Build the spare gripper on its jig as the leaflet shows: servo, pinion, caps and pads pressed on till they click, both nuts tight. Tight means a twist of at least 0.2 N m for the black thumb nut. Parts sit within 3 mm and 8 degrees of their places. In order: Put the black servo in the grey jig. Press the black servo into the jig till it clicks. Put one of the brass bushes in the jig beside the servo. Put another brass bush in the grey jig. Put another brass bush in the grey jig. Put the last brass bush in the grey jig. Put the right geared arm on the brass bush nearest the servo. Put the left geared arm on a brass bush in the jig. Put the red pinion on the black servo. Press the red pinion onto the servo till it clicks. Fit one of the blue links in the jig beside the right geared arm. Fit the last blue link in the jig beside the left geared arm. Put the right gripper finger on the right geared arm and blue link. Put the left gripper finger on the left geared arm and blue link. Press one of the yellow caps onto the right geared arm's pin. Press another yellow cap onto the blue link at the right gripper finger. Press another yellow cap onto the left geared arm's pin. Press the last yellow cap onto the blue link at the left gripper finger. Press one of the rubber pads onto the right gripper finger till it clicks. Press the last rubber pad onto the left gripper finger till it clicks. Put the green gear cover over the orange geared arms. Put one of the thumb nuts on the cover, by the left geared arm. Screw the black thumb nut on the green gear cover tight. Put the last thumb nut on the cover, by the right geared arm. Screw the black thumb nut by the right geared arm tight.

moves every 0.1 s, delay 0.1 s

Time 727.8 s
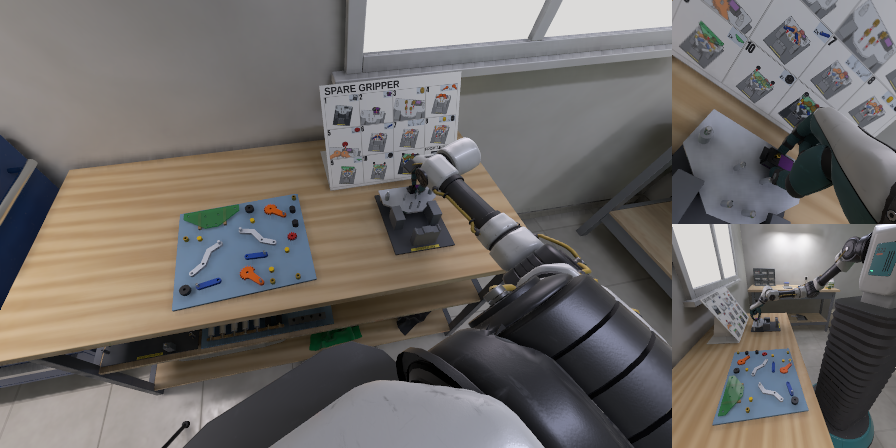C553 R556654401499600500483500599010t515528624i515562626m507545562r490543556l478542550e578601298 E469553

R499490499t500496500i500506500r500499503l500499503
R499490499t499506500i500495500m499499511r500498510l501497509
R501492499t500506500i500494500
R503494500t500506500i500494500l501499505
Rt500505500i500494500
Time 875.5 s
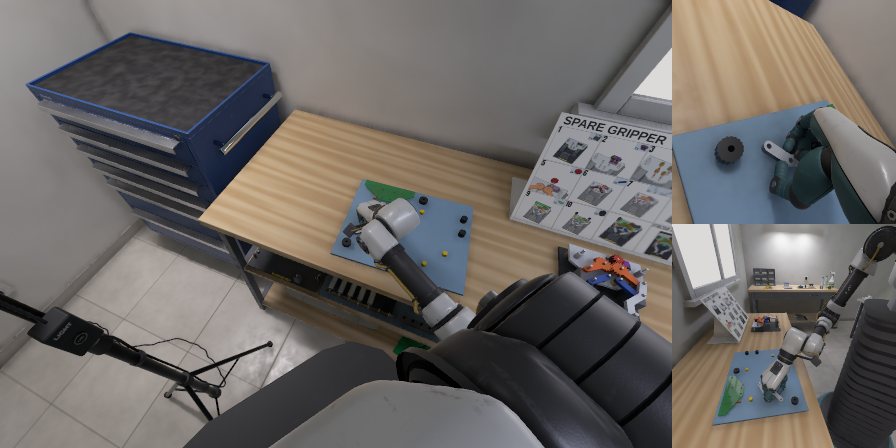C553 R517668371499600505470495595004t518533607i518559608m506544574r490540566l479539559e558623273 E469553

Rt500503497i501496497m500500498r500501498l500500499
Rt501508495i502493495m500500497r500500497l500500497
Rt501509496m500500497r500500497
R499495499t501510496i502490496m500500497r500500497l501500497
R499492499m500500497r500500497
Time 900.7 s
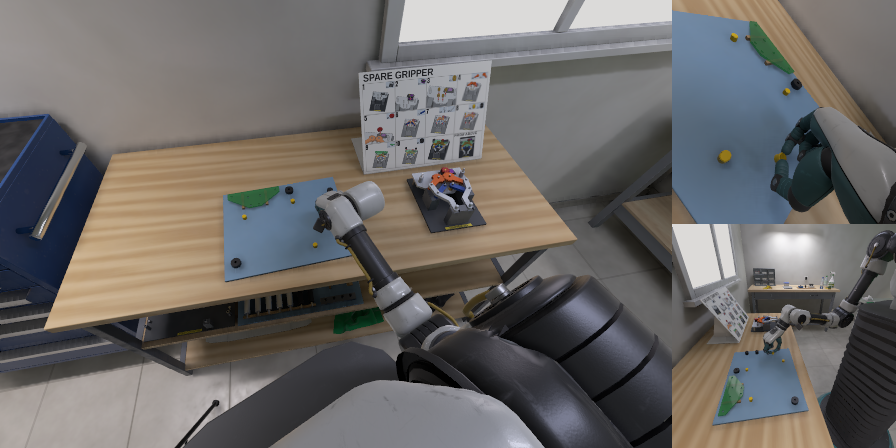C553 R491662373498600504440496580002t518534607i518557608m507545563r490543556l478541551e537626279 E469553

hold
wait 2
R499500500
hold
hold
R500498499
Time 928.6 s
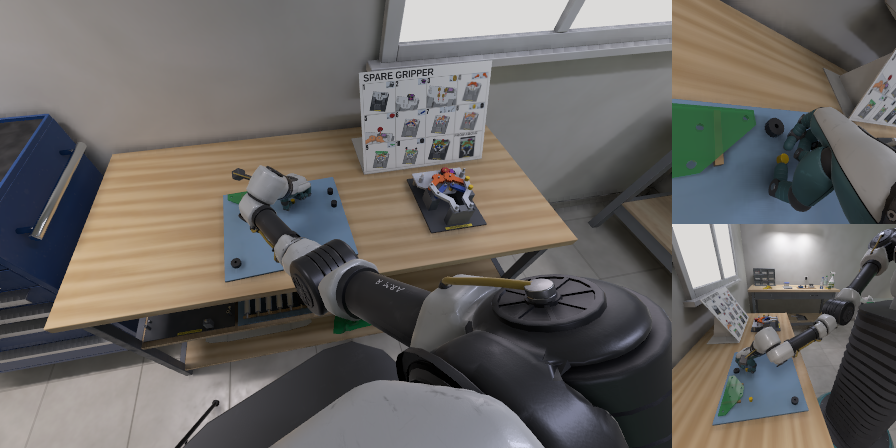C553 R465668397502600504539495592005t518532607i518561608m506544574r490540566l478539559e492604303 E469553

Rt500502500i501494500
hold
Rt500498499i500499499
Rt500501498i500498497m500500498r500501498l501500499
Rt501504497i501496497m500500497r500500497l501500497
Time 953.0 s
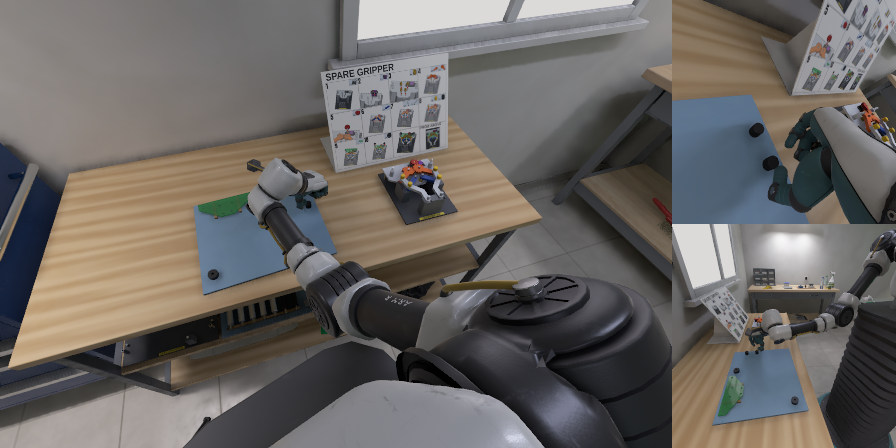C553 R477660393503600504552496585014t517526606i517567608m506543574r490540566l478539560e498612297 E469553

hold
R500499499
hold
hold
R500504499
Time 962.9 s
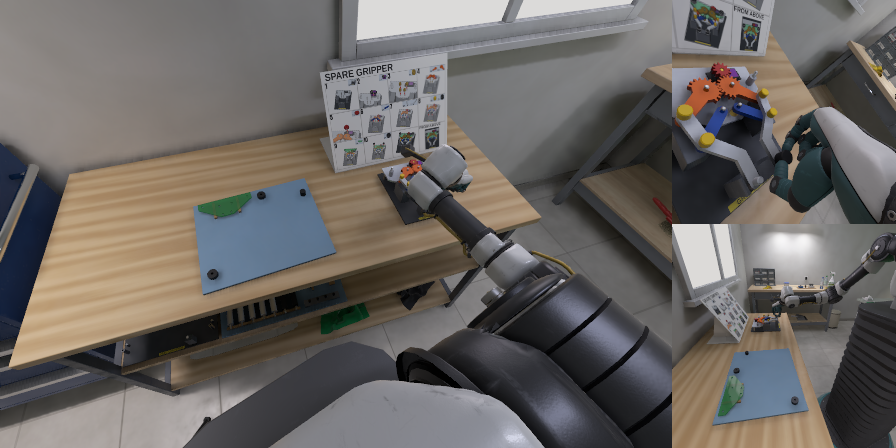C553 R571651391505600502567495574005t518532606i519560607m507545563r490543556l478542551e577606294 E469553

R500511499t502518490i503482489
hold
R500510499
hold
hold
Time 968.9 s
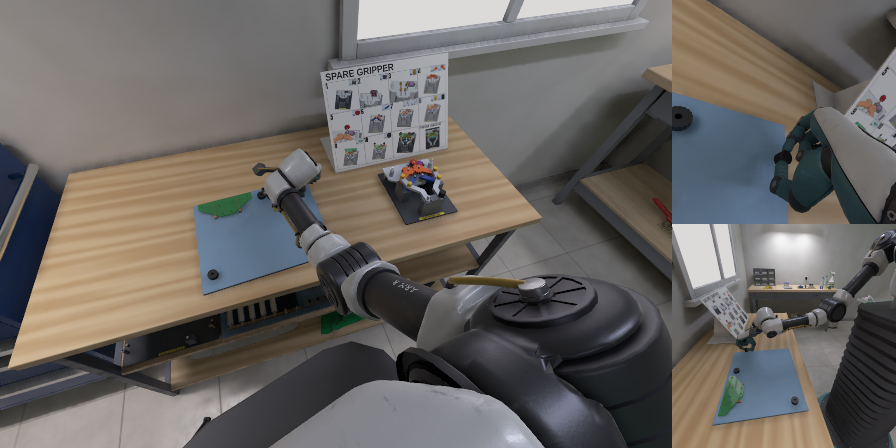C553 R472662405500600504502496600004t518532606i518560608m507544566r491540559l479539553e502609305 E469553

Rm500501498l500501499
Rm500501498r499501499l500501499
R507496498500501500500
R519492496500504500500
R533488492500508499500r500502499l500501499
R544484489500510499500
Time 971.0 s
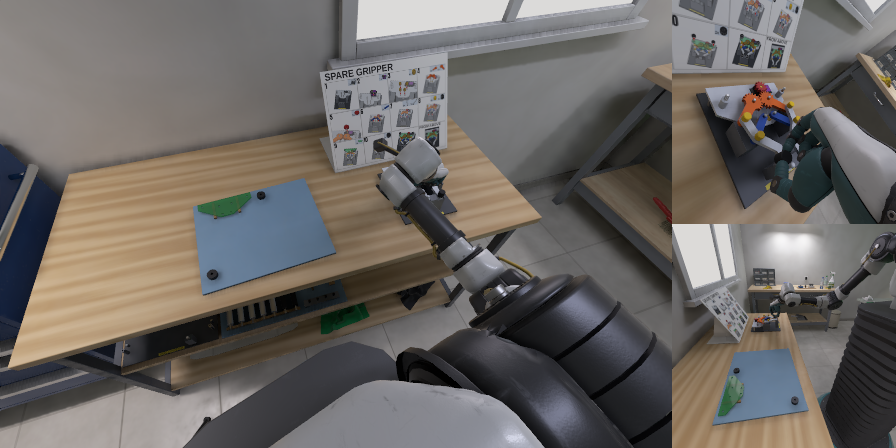C553 R556645388503600504564495577005t518533606i518560608m507545563r490543556l478542551e572610292 E469553

R511504497
hold
hold
R499498499
hold
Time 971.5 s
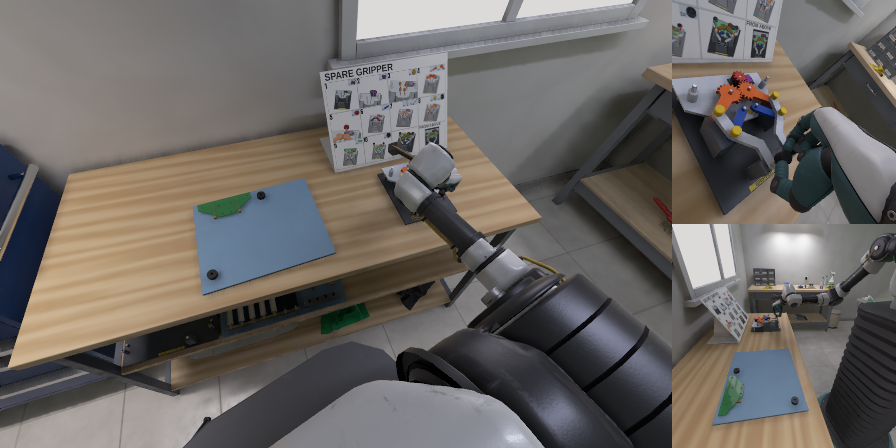C553 R561647387503600504566495575005t518533606i518560608m507545563r490543556l478542551e574608291 E469553

R499500499500501500500
R498501498500502500500
R498503498
R499504499500501499500
R499504500
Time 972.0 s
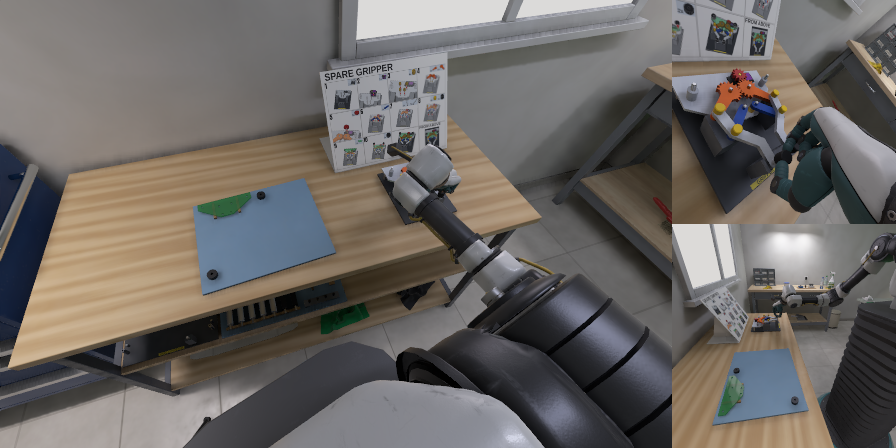C553 R561648386503600504568495573005t518532606i518561608m507545563r490543556l478542551e573609291 E469553

R499503499
R499503499500500500500
R499504499
hold
hold
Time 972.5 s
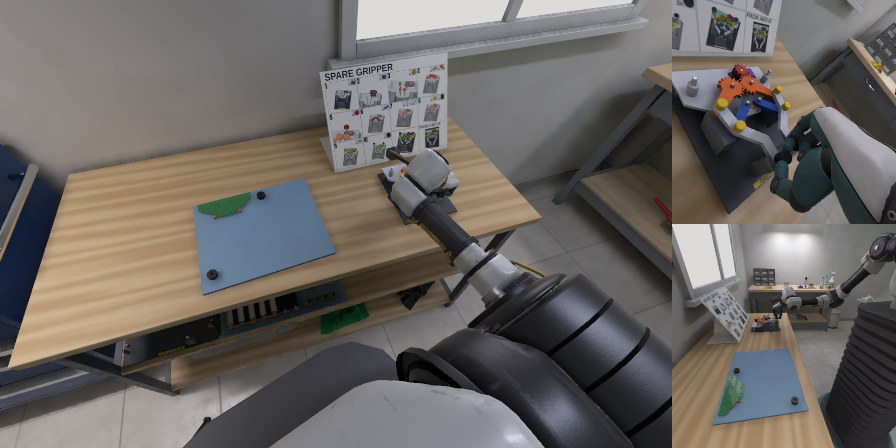C553 R561651386503600503568495573005t518532606i518561608m507545563r490543556l478542551e571611291 E469553

hold
Rt500504497i501493497
Rt501507496i502491496
R500499499i502490495
R500501499
R499502500
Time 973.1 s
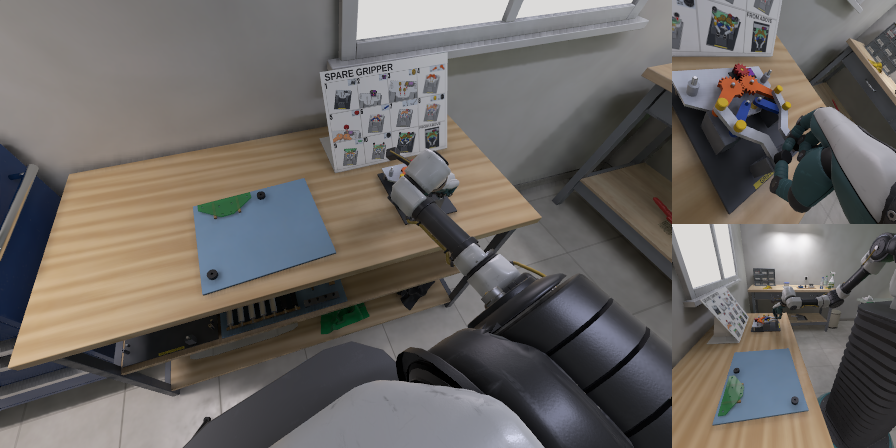C553 R561651386503600503568495573005t518532606i518560608m507545563r490543556l478542551e571611291 E469553

R499503499
R499505499t500509495i502489494
R500507499t500511494i502487493
R499508499t501513493i503485492
R500509499t501515492i503483491
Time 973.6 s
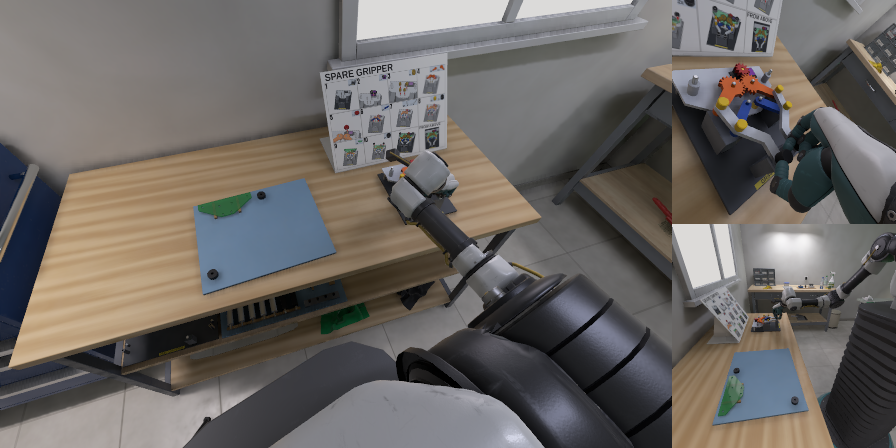C553 R561651387504600504568495573005t518533606i518561608m507545563r490543556l478542551e571611291 E469553

R500511499t502517492i504482490
Rt502517491i504481489
hold
hold
R500501499
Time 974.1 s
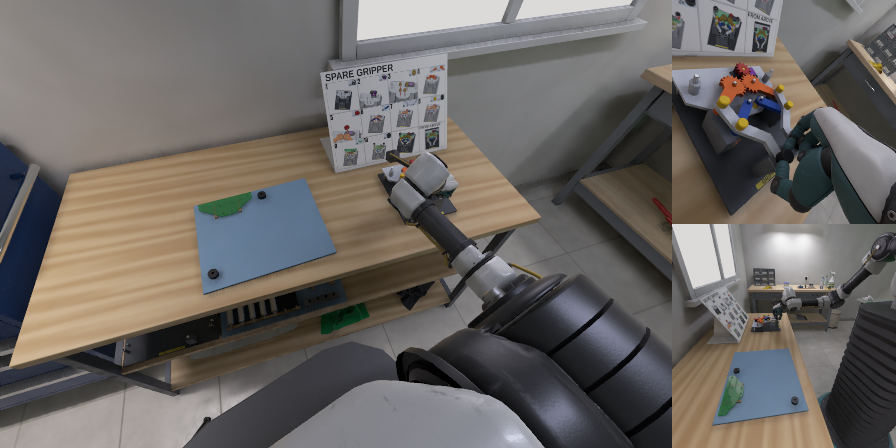C553 R561652388504600505568494573005t517533605i518561608m507545563r490543556l478542551e571612291 E469553

R500495499t502513494i503485492
R500493499t500505498i501494498
R499493499t500499499i500501499
R499494499t500497499i500503499
R499494499t499495499i499505499
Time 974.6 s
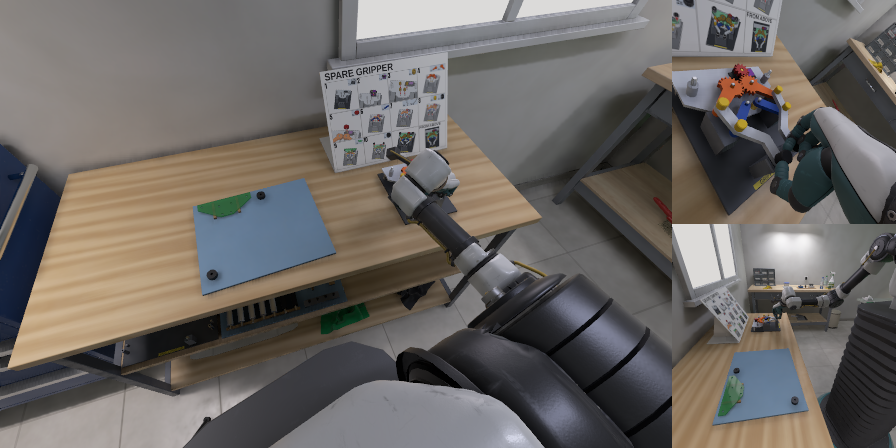C553 R561650386503600503568495573007t517531605i518562608m507545563r490543556l478542551e572611291 E469553

R499487499t499493501i499507500m500499505r500498504l500498504
R499479499t500497501i500505500m500498507r500499503l500499503
R499474500i500502500m500498507r500498507l501498506
R499475500m500500506r500500504l500500503
R499483499r500500504l500500503
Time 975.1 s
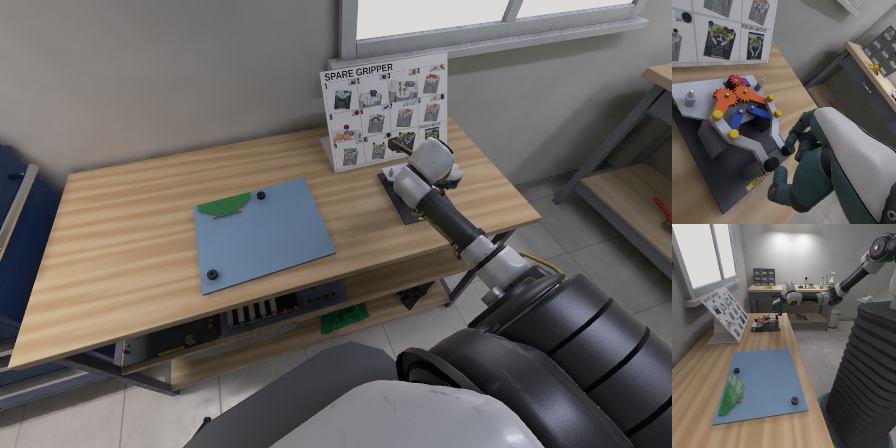C553 R561641387504600503568495573014t517526606i517568608m507542571r490541562l478540556e575607293 E469553

R499492499m499501503r500500502l500500502
Rr500500502
Rm500500501
Rr500499501l501500501
Rt500499501i499501502
Rt501494509i498508511
Rt500482517i497522517
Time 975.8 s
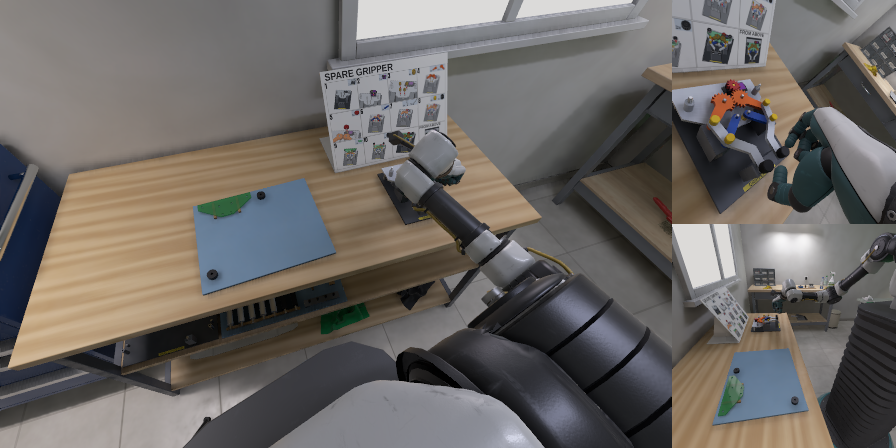C553 R561640386503600503568495573014t517526606i517568608m506543574r490540565l479540559e576606294 E469553

Rt501471516i499530513r500500501l500499500
Rt499471508i500524505
Rt498479500l500499501
Rt497490498i500506499
hold
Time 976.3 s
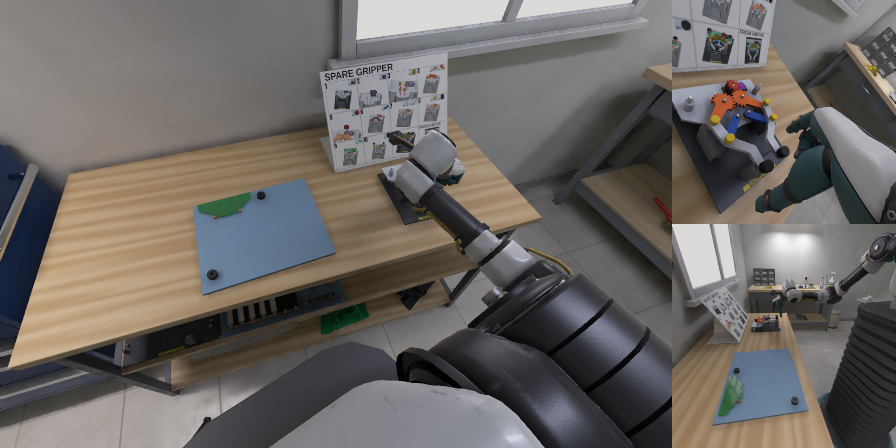C553 R561640386503600503568495573068t517490624i515603625m506543574r490540566l479539560e576606294 E469553

hold
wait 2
R499497499t500509501i500491501
R499496499i500490501
Rt500508501i500496500
Rt500505500
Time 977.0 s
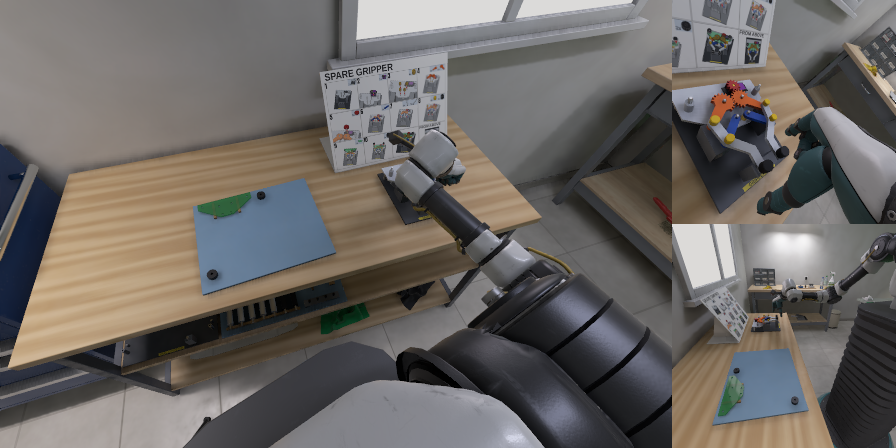C553 R561639386503600503568495573059t515495624i515595627m506543574r490540566l479539560e576606294 E469553

Rt500501500
R499498500t500507501i500494501m500500499r500500499l500501499
Rt500501500i500497500m500501500
Rt500506501i500494501m500500499 B500500503
Rt500511500i501490501m500500497r500500497l501500498 B500500511
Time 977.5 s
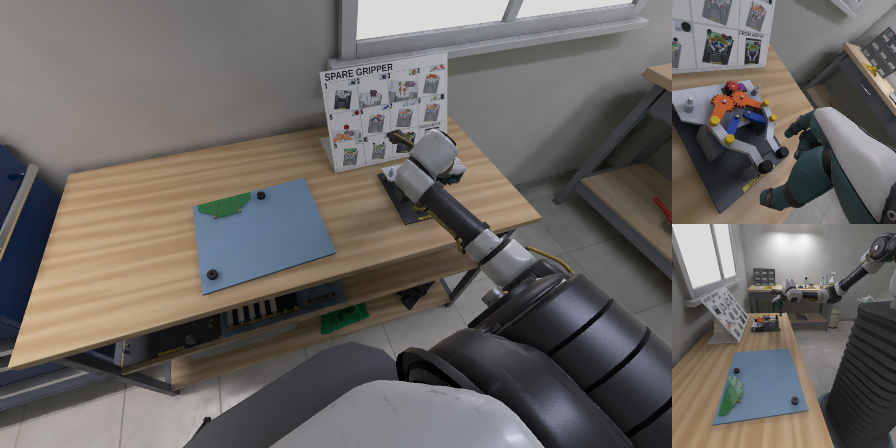C553 R561639387503600503568495573051t515502625i515592626m506543574r490540566l478539559e576606294 E469553

Rt500498500i500501500m500500501r500500501l500500501 B500500523
Rr500500501 B500500536
Rm500500502 B500500549
Rt500497499 B500500559
B500500567
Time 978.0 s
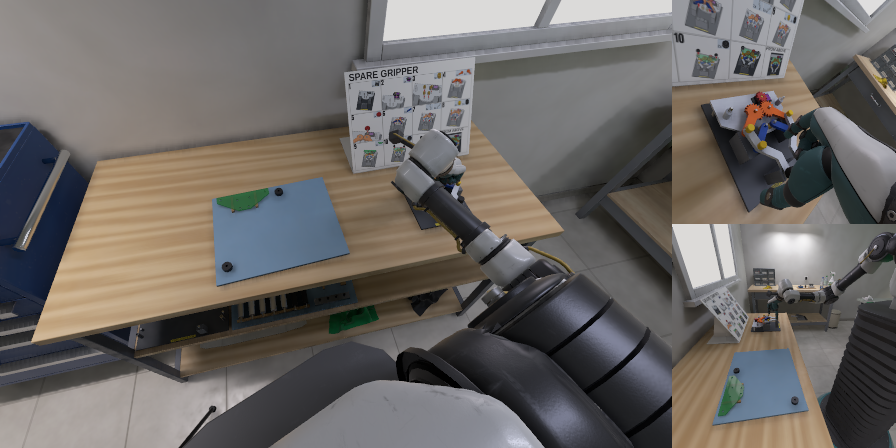C553 R561639387503600503568495573052t515501625i515593626m506544574r490540566l478539560e575606296 E469553

B500500574
B500500578
B500500582
B500500582
B500500581
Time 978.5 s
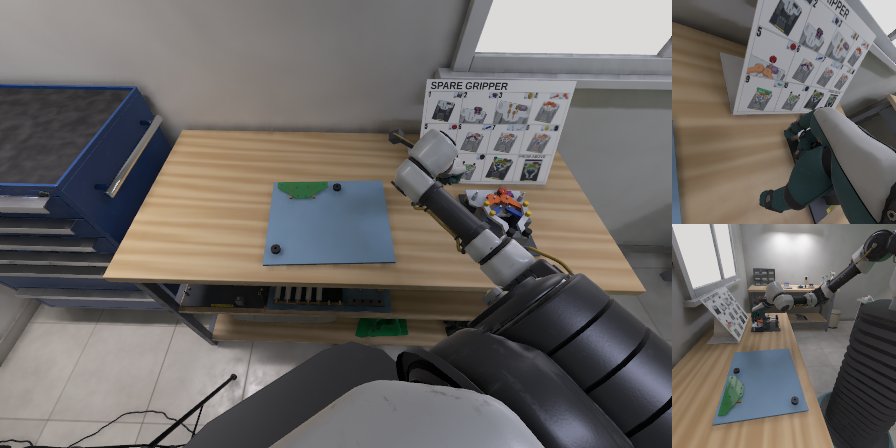C553 R561639387503600503568495573053t515500624i515593626m506544574r490540566l478539560e574606296 E469553

B500500575
B500500570
B500500562
B500500553
B500500541
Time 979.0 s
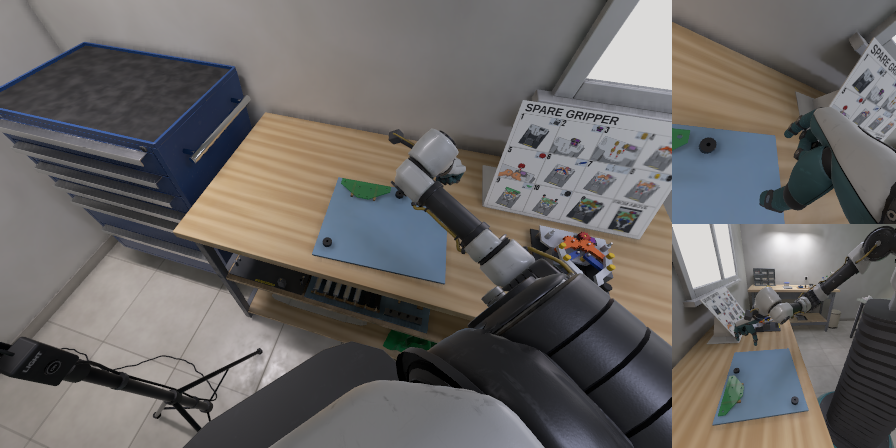C553 R561639386504600503568495573053t515500624i515593626m506544574r490540566l478539560e576606294 E469553

B500500530
B500500516
hold
hold
hold
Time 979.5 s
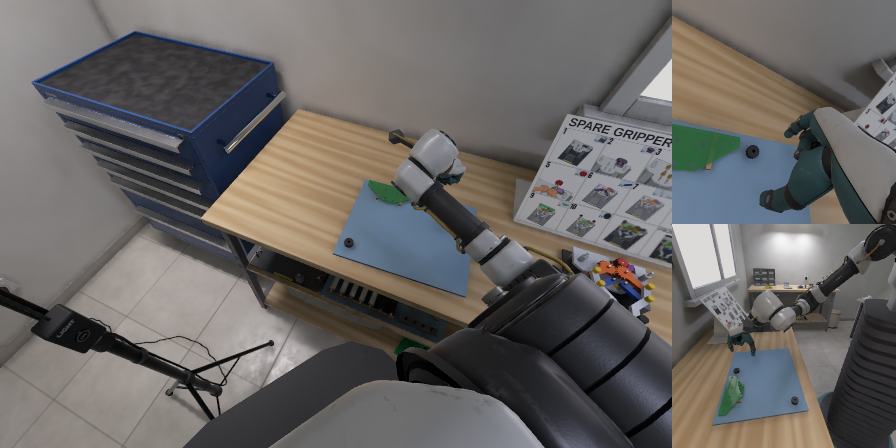C553 R561639386504600503568495573053t515500624i515593626m506544574r490540566l478539560e576606294 E469553

hold
hold
R490503506500496500500
R480509514499491501500
R469517521499486501500
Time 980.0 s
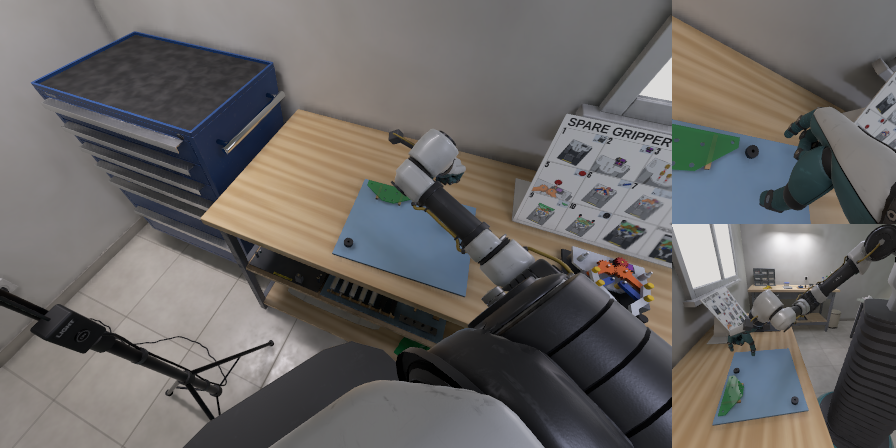C553 R560639387503600503567495574053t515500624i515593626m506544574r490540566l478539560e575606294 E469553

R465521525499484501500
R463526526499483501500
R465527525499484501500
R470525520499486501500
R477519515500489501500
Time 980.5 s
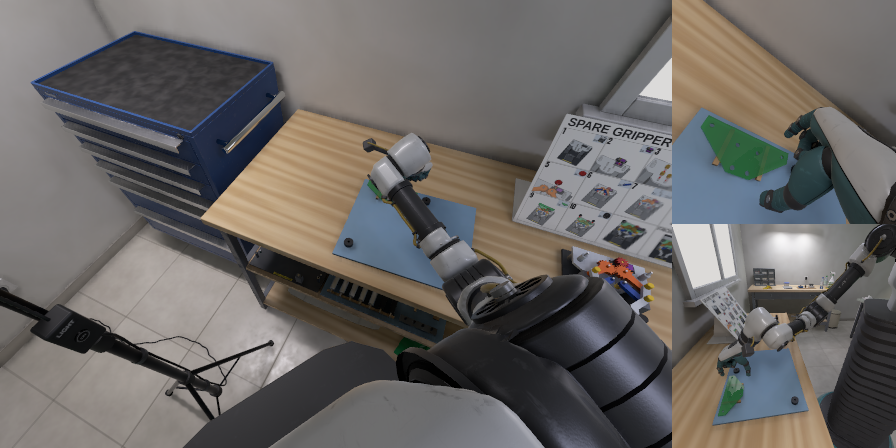C553 R542653400500600500543500590053t515500624i515593626m506544574r490540566l478539560e551615301 E469553

R487510508
R495503502501498500500
hold
R500498498500500500500
hold
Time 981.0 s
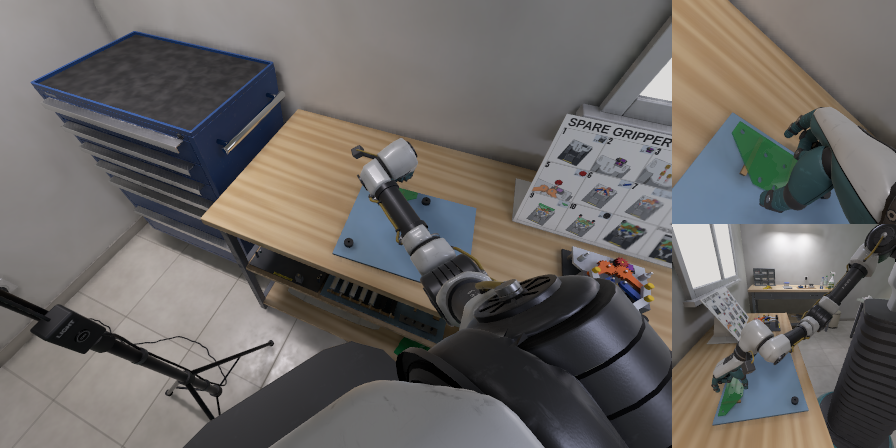C553 R537657404500600500536500593053t515500624i515593626m506544574r490540566l478539560e547615302 E469553

hold
R500504499
R500510499
R500512499
R500509499
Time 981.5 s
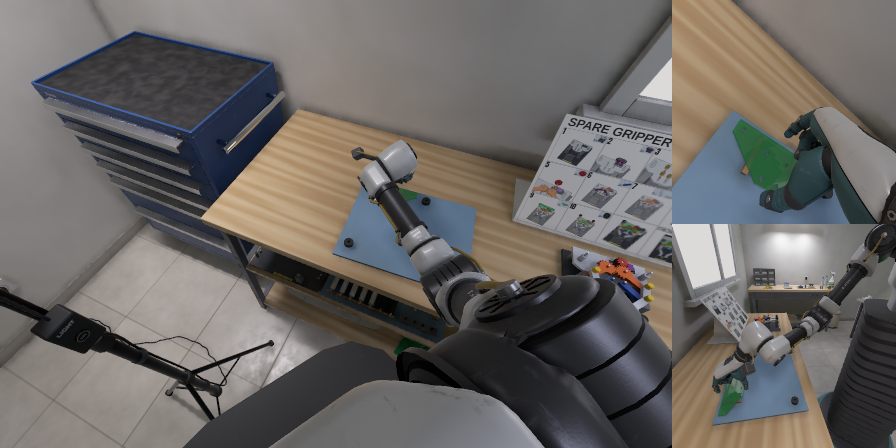C553 R537660404500600500536500593053t515500624i515593626m506544574r490540566l478539560e546615302 E469553

R500506499
R500504499t500506500i500497499
R500502499
Rt500506500i500497500
Rt500506500i500494500
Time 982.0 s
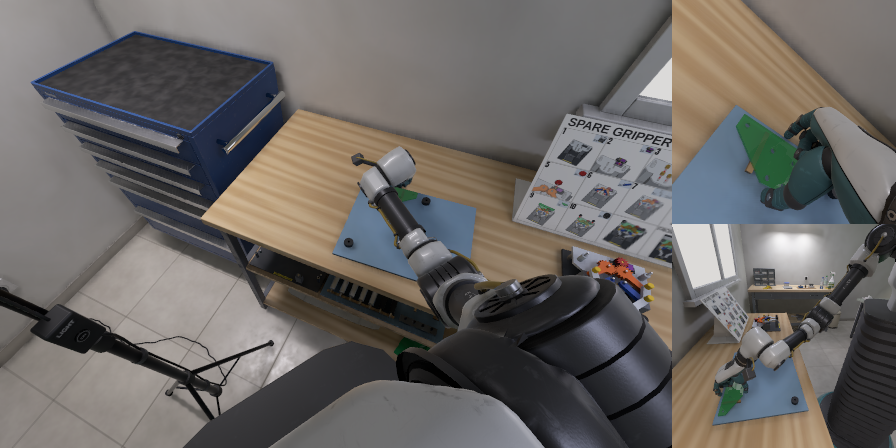C553 R538663404500600500536500593047t515504624i515590625m506544574r490540566l478539560e546615301 E469553

Ri500494500
Rt500505500
Ri500497500
Rt500511500i501490500m500500497r500500498l501500498
Rt501517499i502483499r500500497
Rt501518499i502482499m500500497r500500497l501500497
Rt501519498i501481498m500500497r500500497
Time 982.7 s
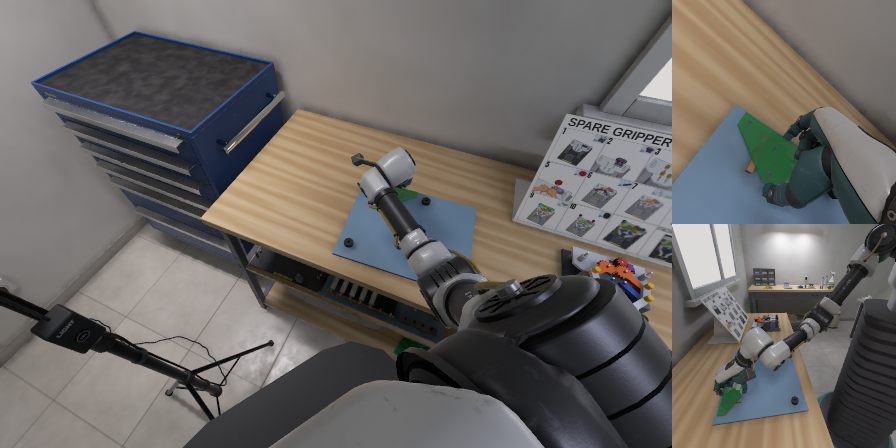C553 R538663404500600500536500593040t515509624i515585625m506544572r490540564l479540558e546615301 E469553

R499494499m500500497r500500497l501500498
R499491499m500500497r500500497l500500498
R500488499m500500497r500500497l500500498
R501486497500499500500
R506479492500492500500m500500497r500501497l500501498
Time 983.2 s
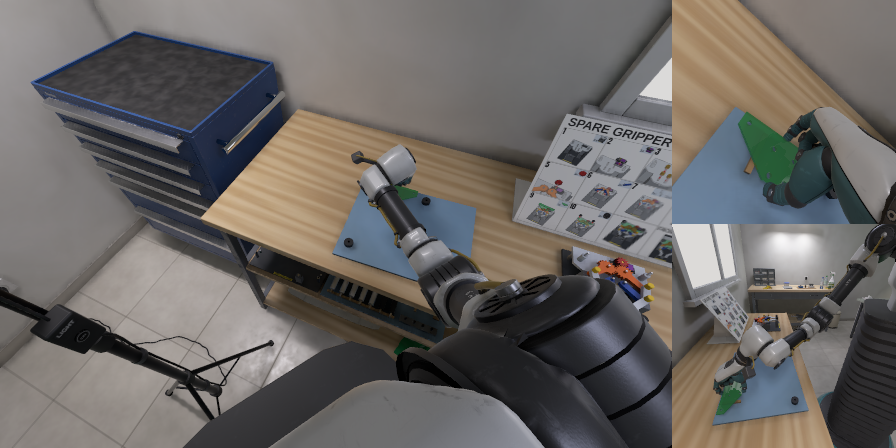C553 R538661404500600500536500593040t515510624i515585625m506544567r490540560l479540555e546615301 E469553

R512472486500485500500
R518467480500477500500
R520464475500473500500m500501498r499501499l500501498
R519466475500473500500
R516471478500475501500
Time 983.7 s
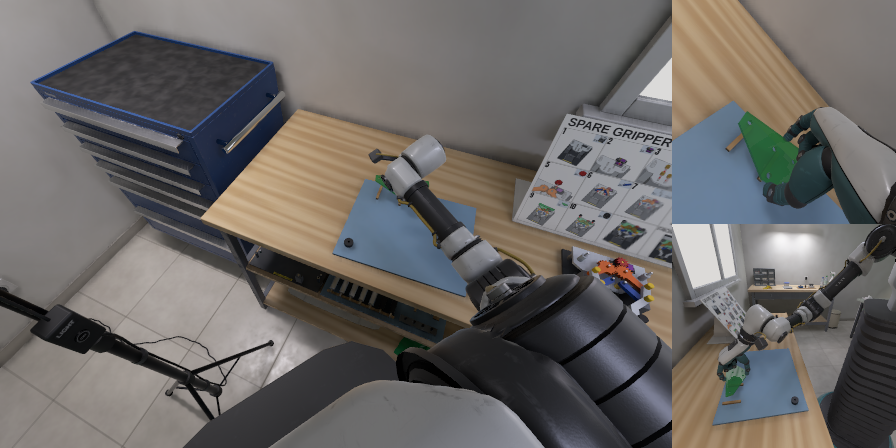C553 R544648397500600500509500600040t515510624i515585625m507544564r490541557l478541552e569609296 E469553

R511479483499481501500r500502499
R505488490499489501500
R500495496
hold
hold
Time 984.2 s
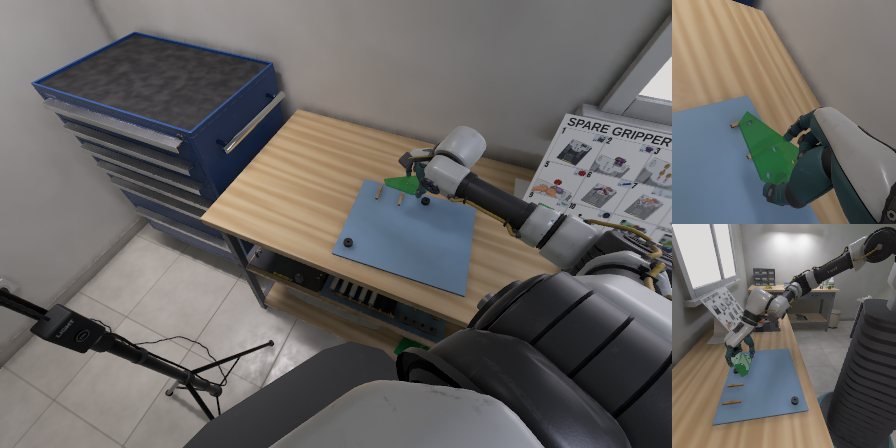C553 R549640390500600500482500598040t515510624i515585625m506545563r490543556l478541551e593586295 E469553

hold
B500498495
B498494484
B497488469
B495483456
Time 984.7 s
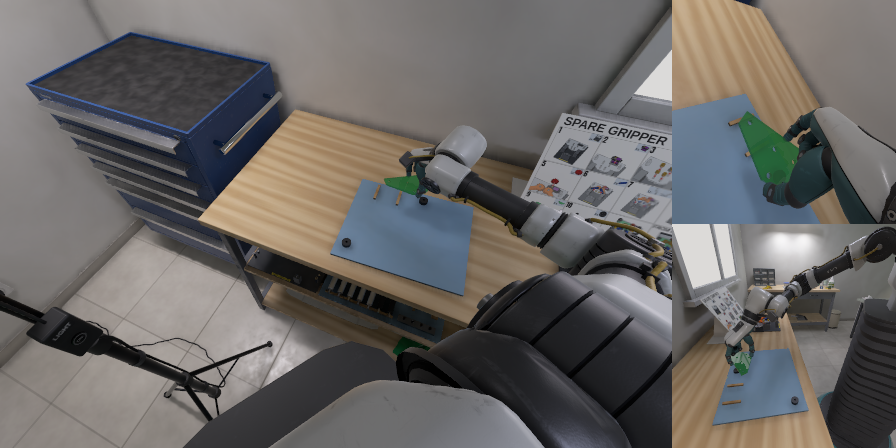C553 R549640390500600500482500598040t515510624i515585625m506545563r490543556l478541551e594586295 E469553

B494479444
B493476434
B492473427
B491471422
B490471420
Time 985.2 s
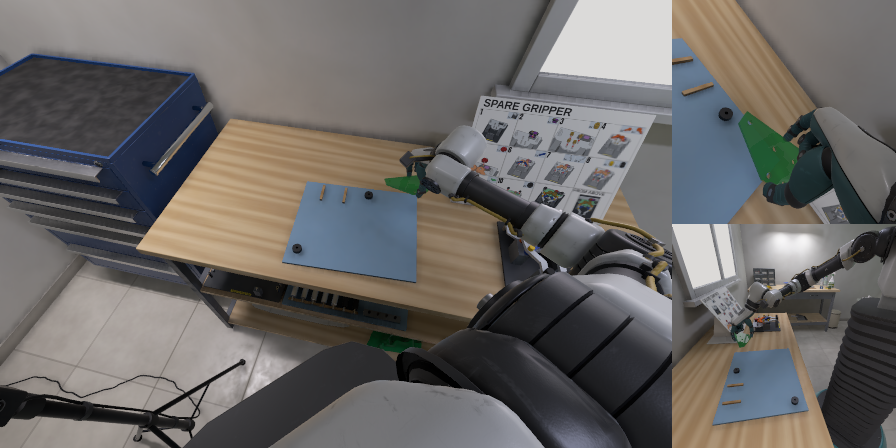C553 R549640390500600500482500598040t515510624i515585625m506545563r490543556l478541551e597586292 E469553

B491471421
B492473426
B492474431
R498498499500500499500 B493478440
B495482453
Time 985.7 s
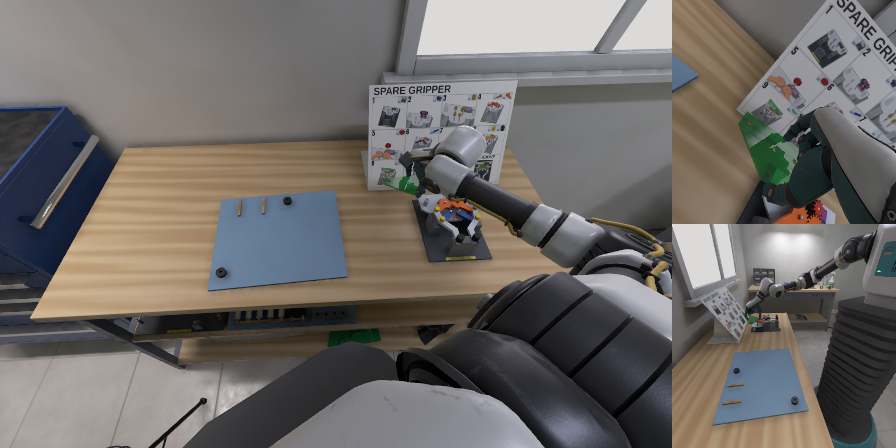C553 R548640390499600500482500598040t515510624i515585625m506545563r490543556l478541551e593586294 E469553

R498498499 B497487465
B498492479
hold
hold
hold
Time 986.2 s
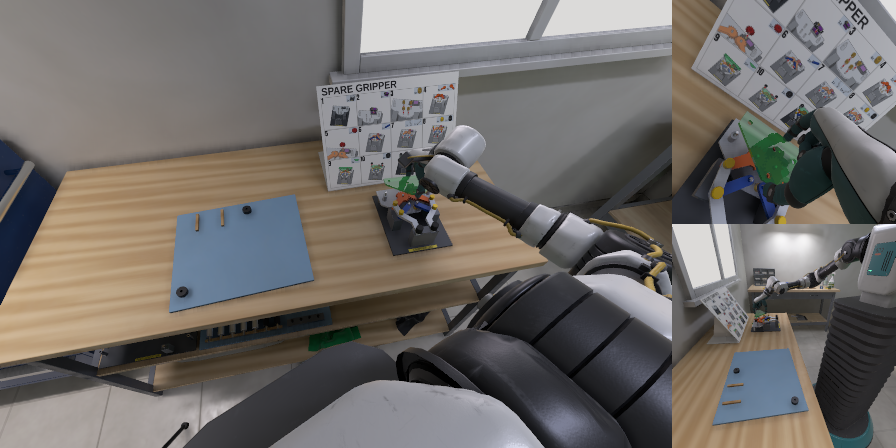C553 R548640390500600500482500598040t515510624i515585625m506545563r490543556l478541551e592587295 E469553

hold
hold
hold
hold
hold
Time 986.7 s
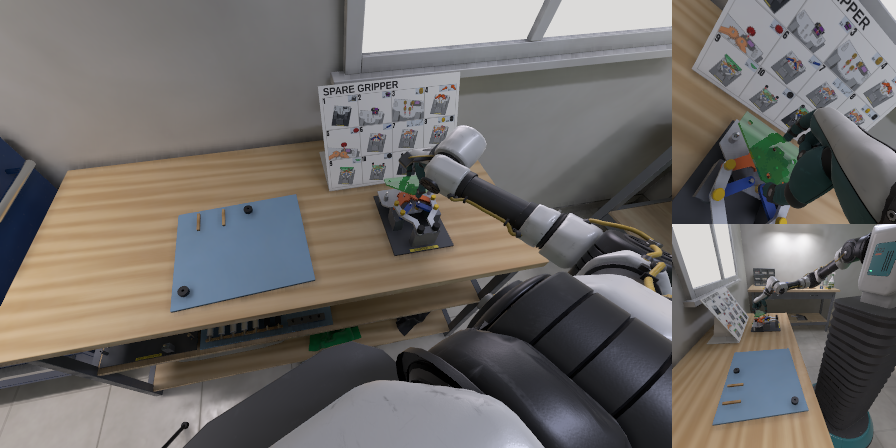C553 R549640390500600500482500598040t515510624i515585625m506545563r490543556l478541551e593587295 E469553

R498502498501500498500
R498506496501500497500
R498509496501499497500
R498509497
R499510498500500498500
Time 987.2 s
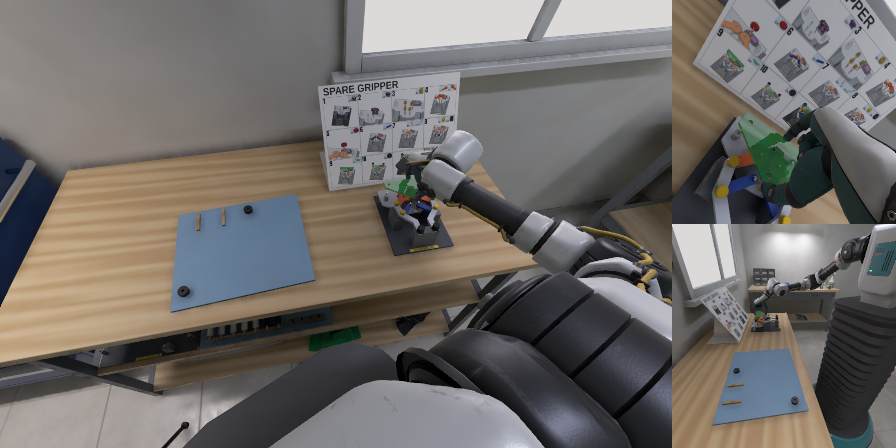C553 R549642389503600501481500598040t515510624i515585625m506545563r490543556l478541551e591591293 E469553

R499510499
hold
R499501499
hold
hold
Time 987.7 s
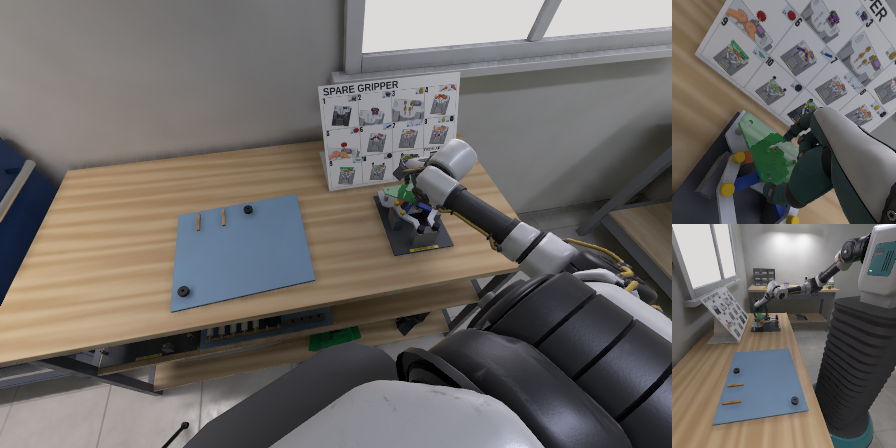C553 R549646389505600501481500598040t515510624i515585625m506545563r490543556l478541551e588596292 E469553

hold
R499499500
R499501501500500501500
R499502501
R499503500
